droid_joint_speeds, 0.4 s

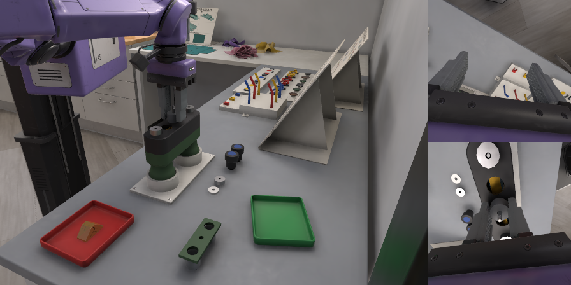R joints 133 73 55 128 -43 -107 13, 394 -278 1010, 0 0 -100, -95 32 0, 28. L joints 142 40 68 123 100 99 -138, 345 98 1114, 0 0 -100, 0 100 0, 94. Torso joints 748. Base. Camera 546 -909 1269, -8 89 -46, 99 10 2

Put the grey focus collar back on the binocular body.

[0.00, 0.00, 0.00, 0.00, 0.00, 0.00, 0.00, 0.52, 0.00, 0.00, 0.00, 0.00, 0.00, 0.00, 0.00, 0.00, 0.000, 0.000, 0.000, 0.000]
